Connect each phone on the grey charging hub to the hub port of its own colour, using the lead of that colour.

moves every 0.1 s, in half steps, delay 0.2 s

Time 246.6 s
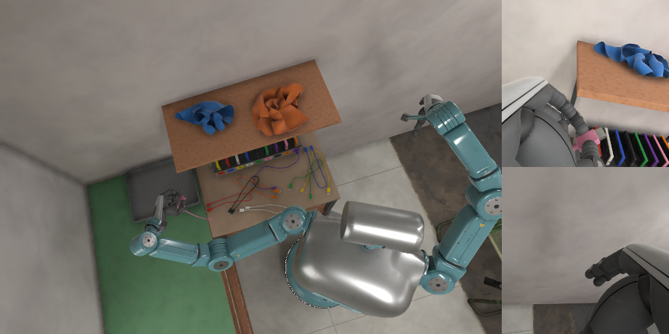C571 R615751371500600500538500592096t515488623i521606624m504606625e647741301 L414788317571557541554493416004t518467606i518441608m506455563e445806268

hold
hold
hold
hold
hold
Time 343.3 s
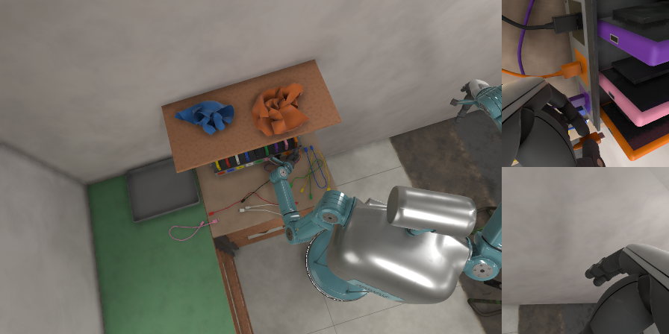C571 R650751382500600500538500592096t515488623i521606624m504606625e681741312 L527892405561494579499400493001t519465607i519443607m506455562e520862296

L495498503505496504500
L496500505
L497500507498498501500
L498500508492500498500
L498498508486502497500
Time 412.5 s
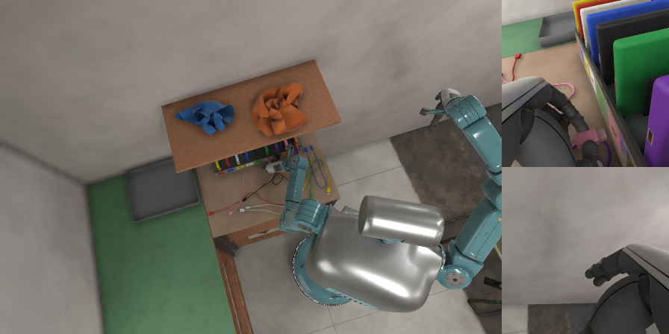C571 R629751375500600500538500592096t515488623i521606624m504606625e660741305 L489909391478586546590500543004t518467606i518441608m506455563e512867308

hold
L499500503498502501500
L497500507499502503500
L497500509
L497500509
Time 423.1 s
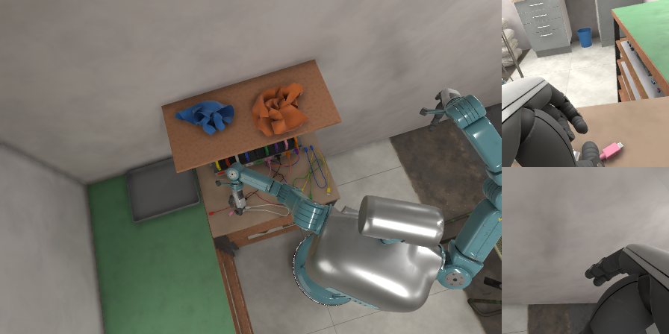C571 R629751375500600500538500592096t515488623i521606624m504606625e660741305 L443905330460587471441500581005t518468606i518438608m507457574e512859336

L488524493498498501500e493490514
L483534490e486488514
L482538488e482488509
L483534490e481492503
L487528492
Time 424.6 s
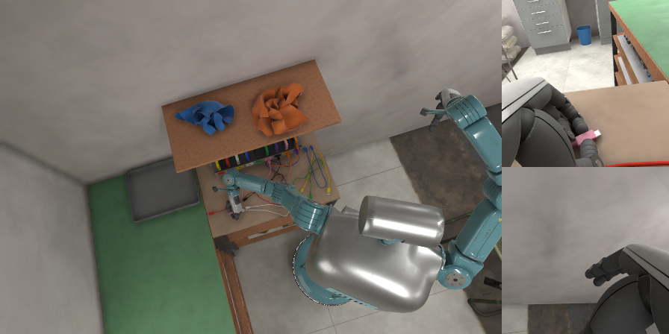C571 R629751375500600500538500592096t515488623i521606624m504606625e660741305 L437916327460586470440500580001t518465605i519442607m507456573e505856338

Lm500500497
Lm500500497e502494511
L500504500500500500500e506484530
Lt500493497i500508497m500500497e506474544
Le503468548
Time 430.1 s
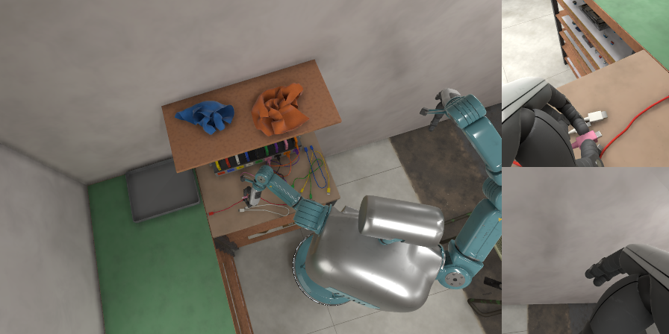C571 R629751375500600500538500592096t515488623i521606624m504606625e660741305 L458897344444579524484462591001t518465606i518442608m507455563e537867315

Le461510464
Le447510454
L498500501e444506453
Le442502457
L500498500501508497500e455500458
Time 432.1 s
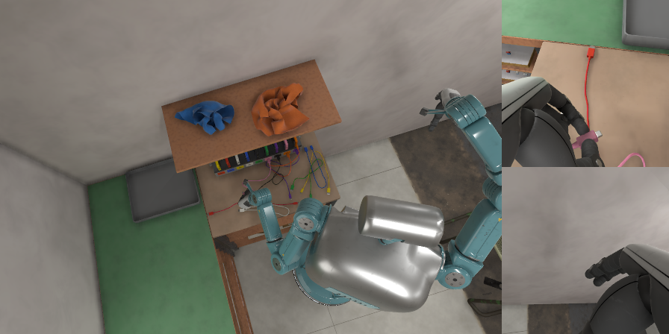C571 R629751375500600500538500592096t515488623i521606624m504606625e660741305 L459891347492576564560453564001t518465606i519442608m507455563e504857266

hold
L519498514507504493500
L542498530516510484500e499494491
L564496546526516478500e492488484
L581494556528520474500e483484482
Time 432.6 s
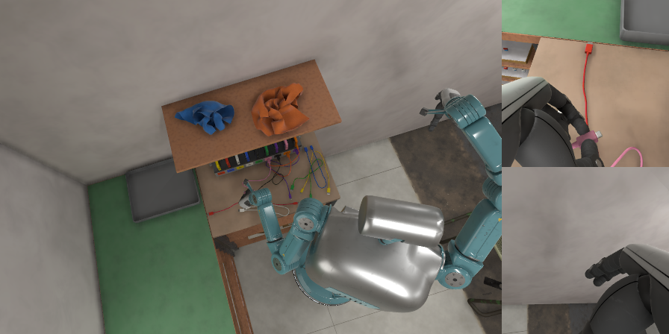C571 R629751375500600500538500592096t515488623i521606624m504606625e660741305 L463890350498573568560447560001t518465606i519442608m507455564e505856266

L590494562529520471500t501495498i501505497e477486491
L592494566528520469500t501494498i501506497m500500499e480492499
L593496563528520469500t501493497i501507496e477496506
L593494563527522468500t501492496e477498513
L591494564525522466500t501491496i501508496e473500521
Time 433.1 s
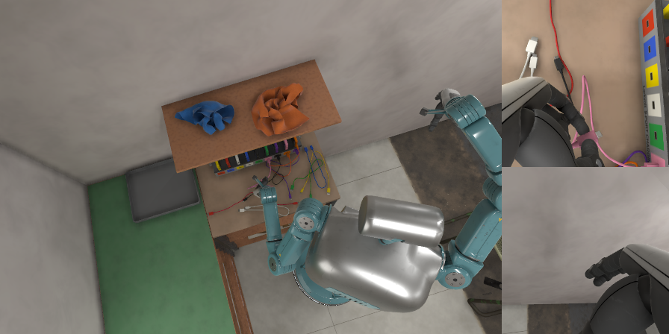C571 R629751375500600500538500592096t515488623i521606624m504606625e660741305 L484888364523554581553423536001t518465606i519442608m507455563e501854264

L592494566525522466500e468500528
L591496564523522466500e470504537
L587496565521520467500i502508495e482512546
L566506569519518471500e491518554
L541520571514516474500e490520564
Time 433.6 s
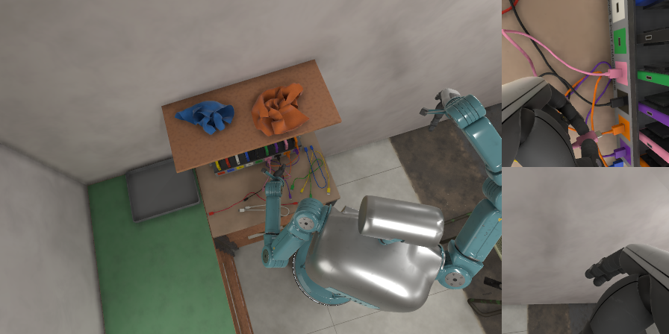C571 R629751375500600500538500592096t515488623i521606624m504606625e660741305 L509886381551524583531405509001t518465606i518442608m507455563e494854270

L512532572511514481500
L491534566508510487500
L485524549
L488512529501500497500
L496504512t501493496i501507496
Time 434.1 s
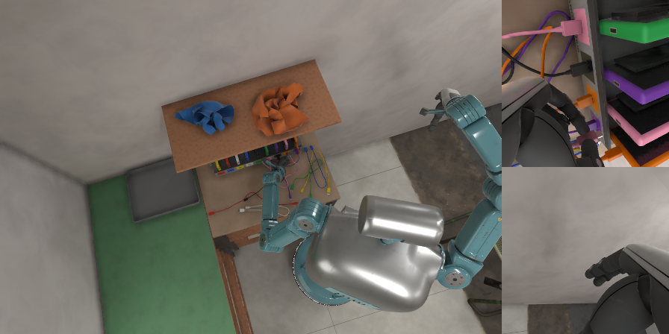C571 R629751375500600500538500592096t515488623i521606624m504606625e660741305 L515891399563505578513401495001t518465606i519442608m507455563e491858286

L499500503500500500500t500496498i500505498
Lt500497498i500504498
hold
Lm500500501
L499500503499502498500
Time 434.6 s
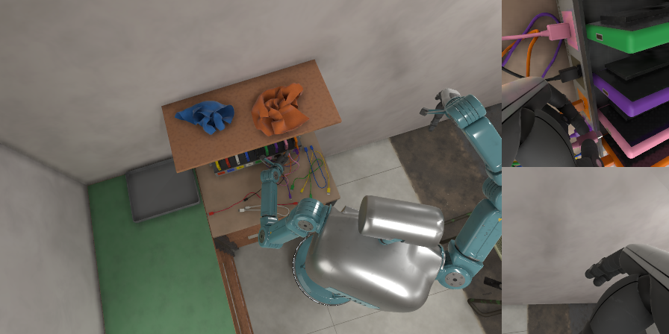C571 R629751375500600500538500592096t515488623i521606624m504606625e660741305 L514892401563504577512401495001t518465606i518442608m507455563e490859290

L499500506495506496500
L498500508493508493500
L498500508493508493500
L497500507496506493500
L497498507
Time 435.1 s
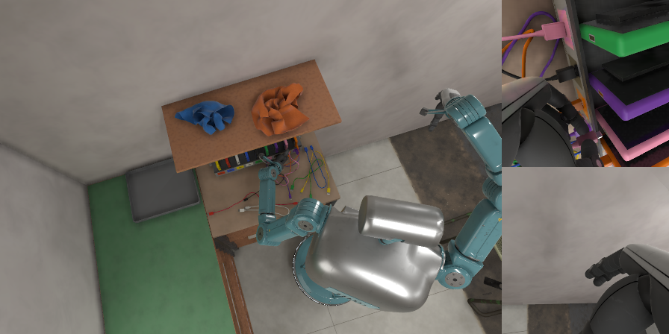C571 R629751375500600500538500592096t515488623i521606624m504606625e660741305 L514892402566505575509400498001t518465606i519442608m507455564e489858293

L499500506
L499500506
hold
hold
Lt501495498i501505497
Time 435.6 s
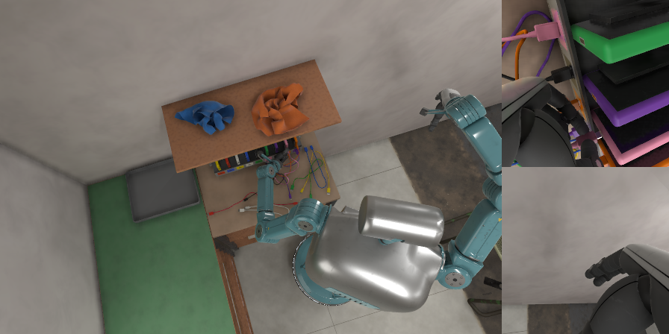C571 R629751375500600500538500592096t515488623i521606624m504606625e660741305 L514892404568504573506400499001t518465606i518442608m507455564e487858296

Lt501494498
Li501506497m500500499
Lt501492497i501507496
L502500496t502491496i502508495
L503500491t502493497i502507496
Lt501494497i501506496
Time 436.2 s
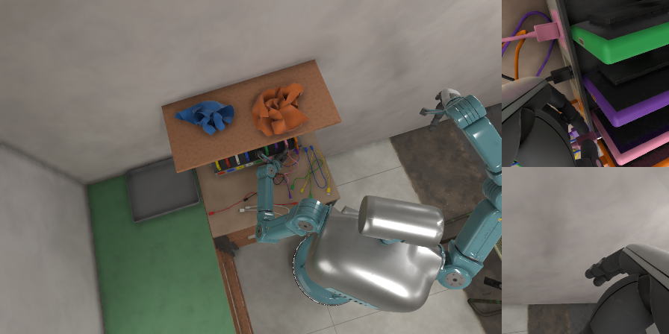C571 R629751375500600500538500592096t515488623i521606624m504606625e660741305 L514892404568504573506400499001t517465606i518442608m507455563e487858296

Lt501497499i500504498
hold
Lm500500501
hold
L500500500503498501500
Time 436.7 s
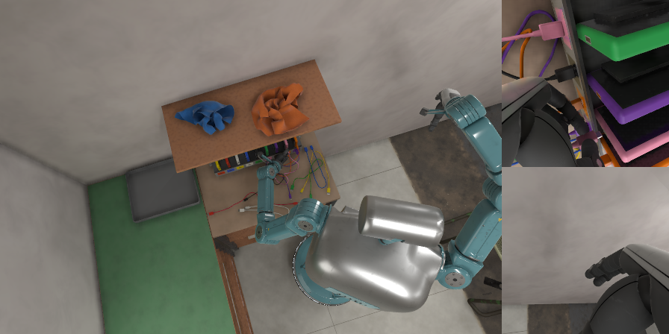C571 R629751375500600500538500592096t515488623i521606624m504606625e660741305 L514892402568504573507400499001t518465606i519442608m507455563e487858294

L501500502506492501500
L501500504507492500500
L499500506
L499500506
L499500506
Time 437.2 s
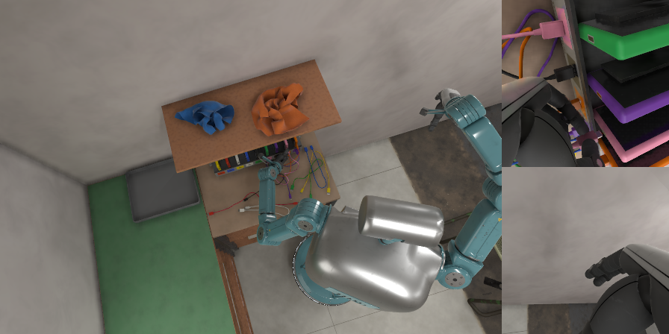C571 R629751375500600500538500592096t515488623i521606624m504606625e660741305 L514892403565501576507400496001t519465606i519442608m507455564e489859293

L499500506
Lt500496498
Lt500495498i501505497
Lt500494498i501506497m500500499
Lt501493497i501507496
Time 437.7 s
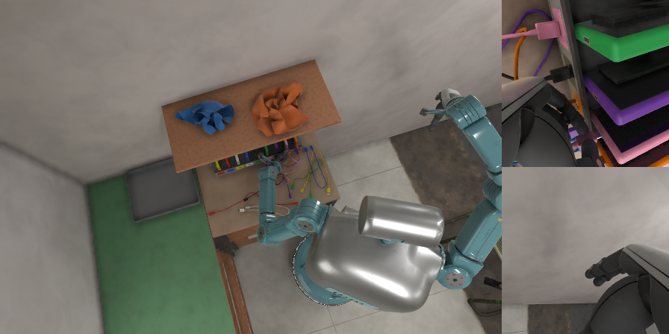C571 R629751375500600500538500592096t515488623i521606624m504606625e660741305 L514892404565501576507400496001t518465606i519442608m507455564e489859294

Lt502491496i502509495
Lt502485492i503514491m500500501
L499498506500498500500t502483490i503516490m500500501
L498498508499496498500t502483490
L498496511495496496500m500500499
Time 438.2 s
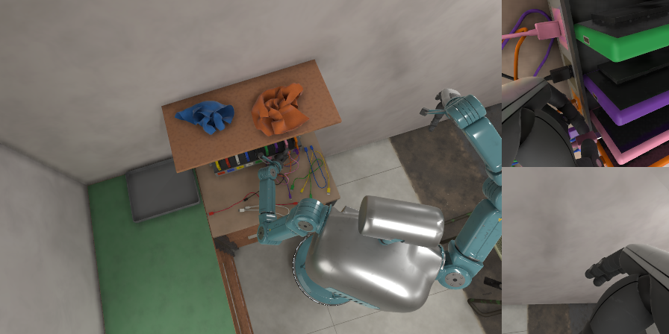C571 R629751375500600500538500592096t515488623i521606624m504606625e660741305 L514892404565501576507400496001t518465606i519442608m507455563e489859294

L498494511492498491500i503517489
L497494509493498490500
L498498508505500504500
L498500508514500517500
L498498508509500511500
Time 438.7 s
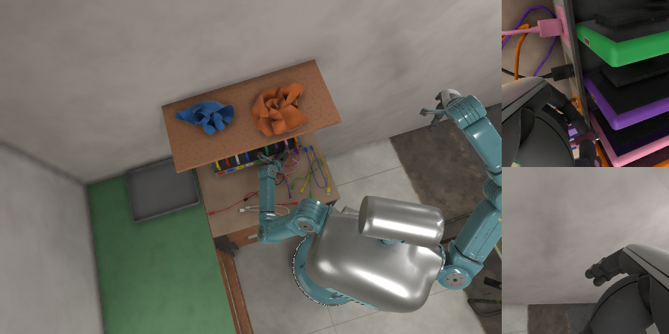C571 R629751375500600500538500592096t515488623i521606624m504606625e660741305 L514891405563502578502400501001t516464606i518442608m507455563e490859295

L498496508498500497500
hold
L498496508498500497500
hold
hold
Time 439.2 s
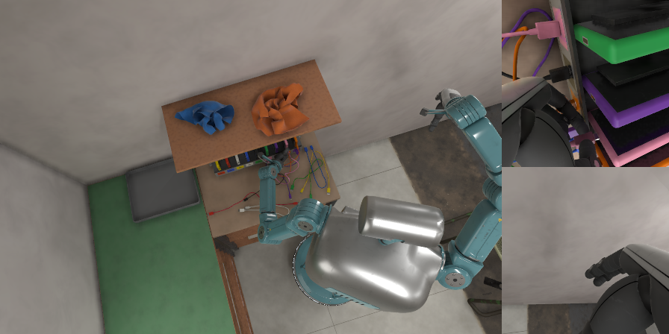C571 R629751375500600500538500592096t515488623i521606624m504606625e660741305 L514892405563502578506400498001t516464606i518442608m507455563e490859295

L499496510504498495500
L499496510503496491500
L498494511489498495500
L498492511478500503500
L498494511489500505500
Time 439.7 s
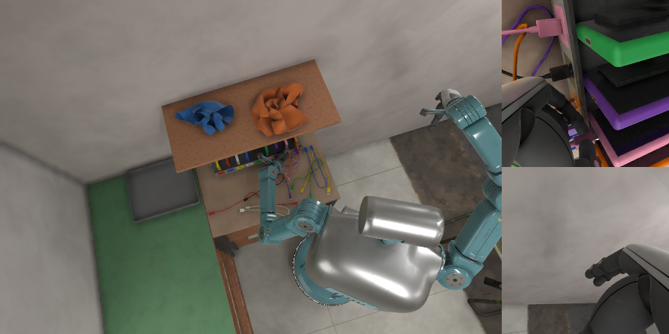C571 R629751375500600500538500592096t515488623i521606624m504606625e660741305 L514892405562499578502400498001t516464606i518442608m507455563e491860294

L498496511506498501500t505483491
L497498509509498499500
hold
hold
L498498508t504487494i503513492
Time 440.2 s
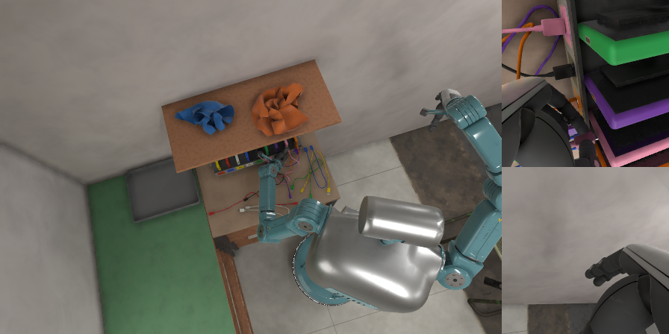C571 R629751375500600500538500592096t515488623i521606624m504606625e660741305 L514891405561505579502400504001t516464606i518442608m507455563e489859296

L499498506502500499500t501496498i501505498
Lt500501500i500499500
L499500503t500502500
L502500496502504499500t500503500i500498500
L507500488502508499500i500498500
L508502480502510499500
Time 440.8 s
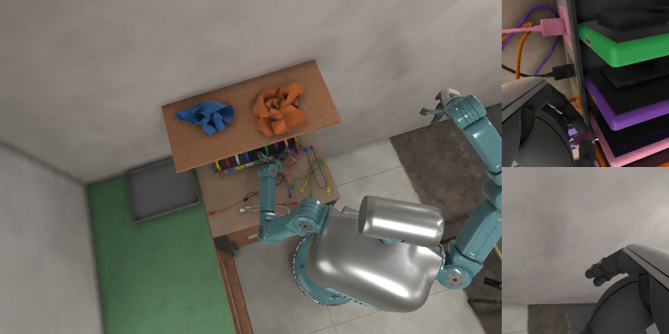C571 R629751375500600500538500592096t515488623i521606624m504606625e660741305 L514891405561503579502400503003t516466606i518440608m507455563e489859295

L509502477502508499500i500498500m500501502
L507504478502508499500t501500501m500501505
L508502483502508499500t502498501i500504500m500501512
L505502489t501496501i500506500
L501502497t501496500
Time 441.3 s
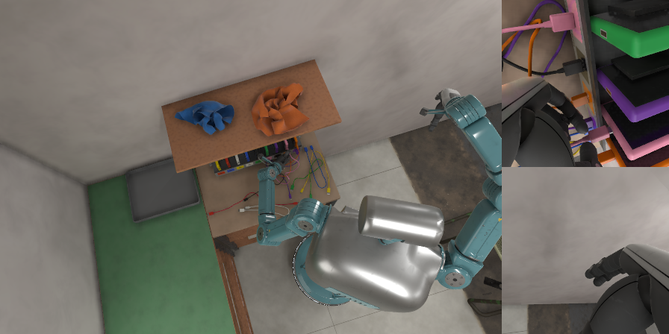C571 R629751375500600500538500592096t515488623i521606624m504606625e660741305 L516892400567502574501400501005t516467606i518438608m507456566e488858292

Li501506500
L499500503t500498500i501506499
L501500504i501506499
Lt500498500i501505499
L497498507t500500499i500502499m500500499
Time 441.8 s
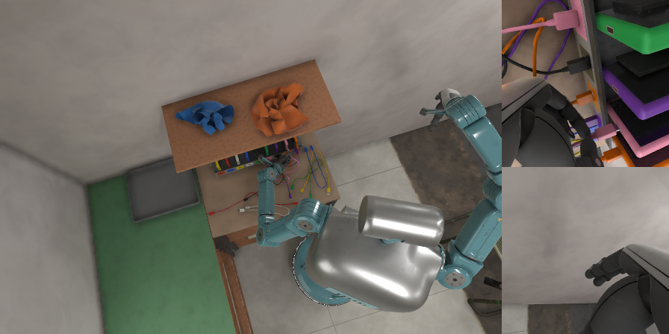C571 R629751375500600500538500592096t515488623i521606624m504606625e660741305 L516892399568501573501400501000t517463607i519447608m507456575e488858292

L497496509t501497498i501505497m500500498
L496496512t501496498m500500497
L496496515i501505497m500500497
L494494516499500498500t502495498i501506497m500500497
L493494519m500500497
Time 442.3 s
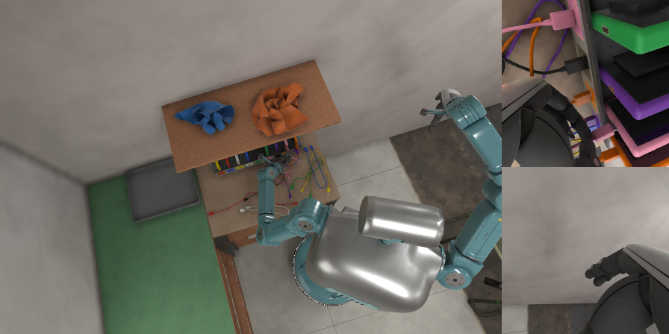C571 R629751375500600500538500592096t515488623i521606624m504606625e660741305 L516892400568502573501400502000t516463606i519448608m507456573e488858293

L493494522499500498500t503494497i501507496m500500497
L491492523
L491490526498498501500
L489492527498498501500t503493497i502508495m500500498
L487492528499498498500
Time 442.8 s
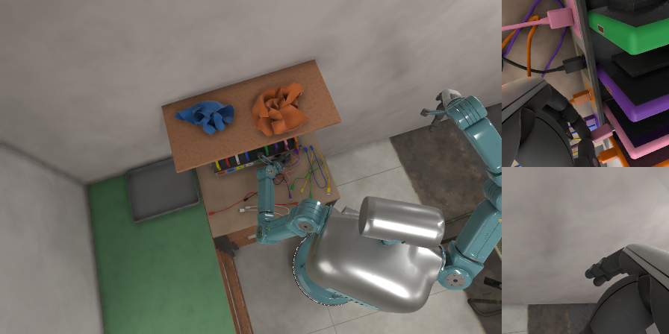C571 R629751375500600500538500592096t515488623i521606624m504606625e660741305 L517892401569503572499400504000t516463605i519448608m507456568e488858295

L487490531t503492496i502509495m500500498
hold
Lt503491496i502511495m500499498
hold
L485492527t503490495i502512494
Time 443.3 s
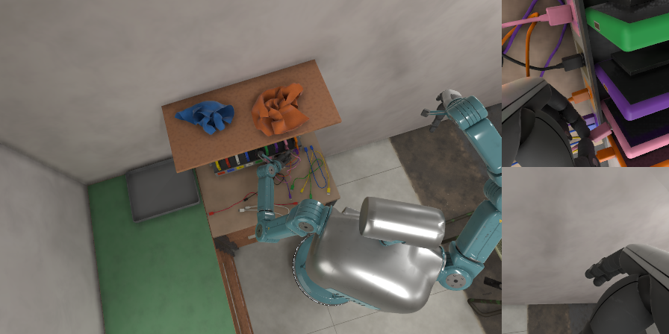C571 R629751374500600500538500592096t515488623i521606624m504606625e660741305 L517891402569504572498400507000t516462605i519448607m507456566e487858297

hold
Lt504489494i503513492m500500499
L483492526
L481492525
L480492523
hold
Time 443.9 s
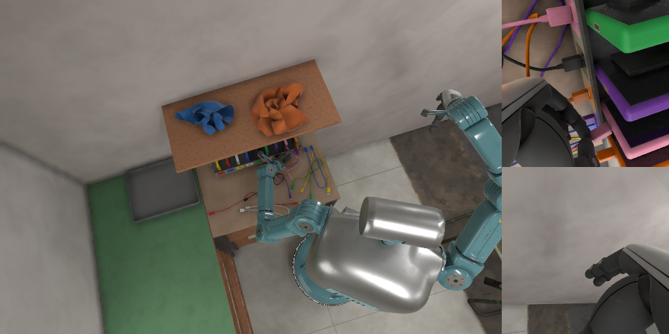C571 R629751374500600500538500592096t515488623i521606624m504606625e660741305 L517891402569504572498400507000t515462606i519448608m507455564e487858297

L482490524
hold
L482490527
hold
L483490528
